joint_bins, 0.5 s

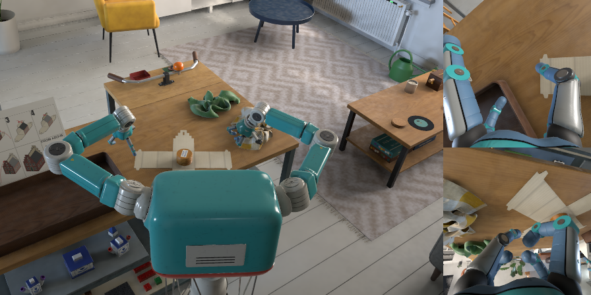R joints 82 55 -63 97 87 -68 -24, 556 -140 124, 30 37 -88, 4 92 40, 6, tips 0 0 123, 20 0 91, 0 19 91, -20 0 91. L joints 71 76 -54 112 -112 86 2, 535 364 141, 47 17 -86, 61 -77 18, 70, tips 0 47 123, 96 0 108, 0 -36 118, -96 0 109. Torso joints 343. Base. Camera -973 120 1348, 76 -10 -64, -8 -100 6

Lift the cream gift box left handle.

128 128 121 128 127 135 128 12 128 128 128 128 128 128 128 128 128 128 128 128 135 107 126 78 181 134 26 90 128 116 121 128 128 128 128 132 126 128 128 128 126 128 128 128
